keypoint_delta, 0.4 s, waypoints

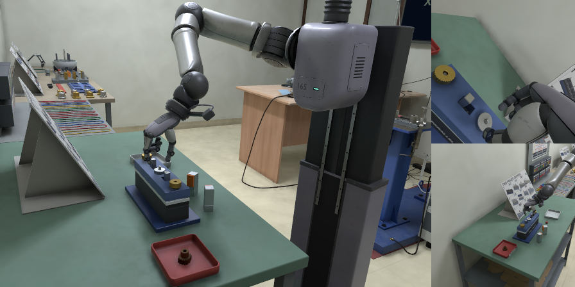R -123 308 803, 0 100 0, -87 0 -50, 20, tips 13 17 104, 13 62 105, 6 36 61, -9 34 55. Base. Camera 436, 2 31 95, 100 -5 0

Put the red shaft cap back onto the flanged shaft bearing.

R500492500505499502497499497t500496500i500503500m500500501r501500501 B500500500
